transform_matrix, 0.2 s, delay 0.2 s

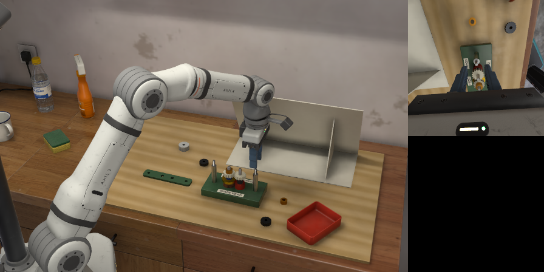R 597 273 148, 0 0 -100, -53 -85 -1, 33. Base. Camera 230 -961 1077, 15 82 -55, 98 -19 -2
matrix: 0.846 -0.534 0.004 0.597 -0.534 -0.846 0.003 0.273 0.002 -0.005 -1.000 0.148; gripper: 0.033
base: 0.000 0.000 0.000

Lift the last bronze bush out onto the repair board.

matrix: 0.845 -0.534 0.001 0.532 -0.534 -0.845 0.004 0.312 -0.002 -0.004 -1.000 0.145
